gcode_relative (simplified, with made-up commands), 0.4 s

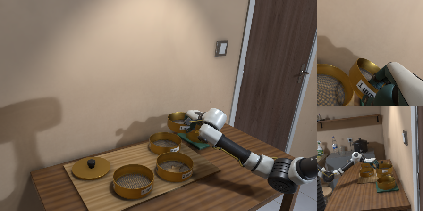R 586 -541 126, 32 -34 -89, 57 -68 46, 2, tips 16 35 124, 21 53 125, 4 51 124, -12 51 122, -28 66 109. Base. Camera 356 546 654, 30 -88 -36, -94 -34 6

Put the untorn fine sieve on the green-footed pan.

G91 G1 X-47.4 Y-72.8 Z-11.4 A1.0 B0.7 C-8.5 S0.0
